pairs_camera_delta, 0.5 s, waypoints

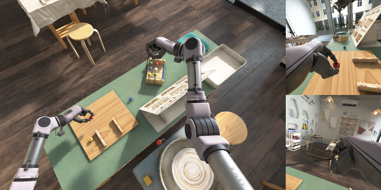R 28 -204 686, -67 30 68, -52 -85 -13, 0, tips 14 39 108, 21 50 109, 5 44 69, -11 40 61, -27 39 55. L -306 126 800, 56 33 76, -40 91 -10, 8, tips 15 -28 124, 22 -59 125, 5 -44 66, -12 -42 58, -28 -39 53. Base. Head 0 65. Camera 857, 0 -43 -90

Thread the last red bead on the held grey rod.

R: position x=+1 y=+0 z=+0 thumb thumb_x=+3 thumb_y=+4 thumb_z=-2 index index_x=+0 index_y=-4 index_z=-3 middle middle_x=+0 middle_y=+0 middle_z=+0 ring ring_x=+0 ring_y=+1 ring_z=-2 little little_x=+0 little_y=+0 little_z=-1 | L: position x=+104 y=-30 z=-29 rotation rx=+18.9 ry=+10.2 rz=+0.9 grip=-8 thumb thumb_x=+2 thumb_y=-5 thumb_z=-1 index index_x=+0 index_y=+4 index_z=-1 middle middle_x=+0 middle_y=+0 middle_z=+0 ring ring_x=+0 ring_y=+0 ring_z=+0 little little_x=+0 little_y=+0 little_z=+1 | base forward=+0 left=+0 turn_left=+0.0
